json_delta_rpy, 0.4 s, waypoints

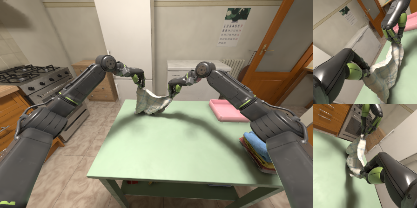R 628 -74 995, 11 14 -98, 56 81 18, 0, tips 14 45 123, 22 49 125, 4 49 126, -13 47 122, -28 49 109. L 664 100 1042, 23 -22 -95, -69 65 -32, 0, tips 15 -39 125, 22 -51 126, 7 -50 126, -13 -47 122, -28 -49 109. Base. Camera 112 2 1310, 81 2 -58, 2 -100 0

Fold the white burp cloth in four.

{"right": {"position": {"x": -21.0, "y": -15.0, "z": 52.4}, "rotation": {"roll": 1.8, "pitch": -1.5, "yaw": 12.2}, "thumb": {"thumb_x": 6.3, "thumb_y": 36.8, "thumb_z": -22.7}, "index": {"index_x": -3.4, "index_y": -23.0, "index_z": -12.4}, "middle": {"middle_x": 2.2, "middle_y": -14.5, "middle_z": -8.5}, "ring": {"ring_x": 0.0, "ring_y": 0.3, "ring_z": 0.0}, "little": {"little_x": 0.1, "little_y": 0.7, "little_z": 0.0}}, "left": {"position": {"x": -35.0, "y": 0.9, "z": 33.7}, "rotation": {"roll": 0.6, "pitch": 0.7, "yaw": 1.3}, "grip": 0.01, "thumb": {"thumb_x": 5.4, "thumb_y": -43.8, "thumb_z": -25.6}, "index": {"index_x": -3.1, "index_y": 24.6, "index_z": -12.9}, "middle": {"middle_x": -1.9, "middle_y": 12.0, "middle_z": -6.4}, "ring": {"ring_x": 0.0, "ring_y": 0.1, "ring_z": 0.0}, "little": {"little_x": 0.6, "little_y": -0.3, "little_z": -0.1}}, "base": {"forward": 0.0, "left": -0.1, "turn_left": 0.0}}
